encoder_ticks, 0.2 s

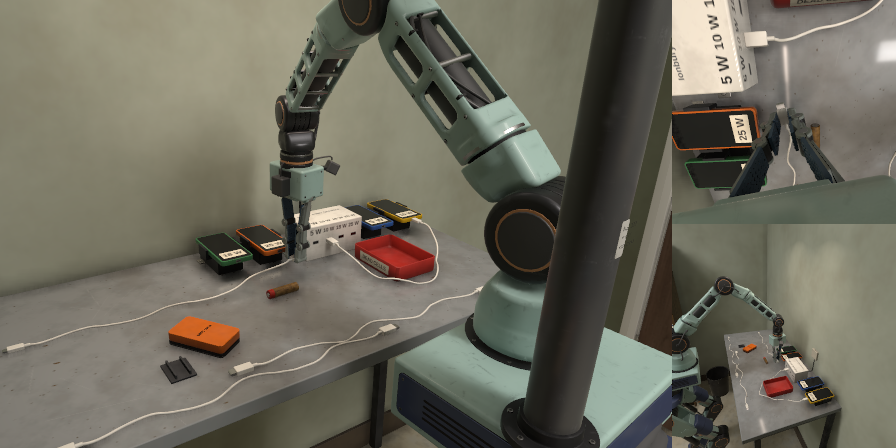R joints -9 41 -18 92 16 49 68, 571 -39 857, 1 0 -100, -99 -11 -1, 15. Torso joints 312. Base. Camera -269 574 1316, 71 -61 -36, -64 -77 3
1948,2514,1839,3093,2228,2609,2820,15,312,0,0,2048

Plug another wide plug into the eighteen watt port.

1975,2489,1860,3093,2201,2627,2718,0,312,0,0,2048
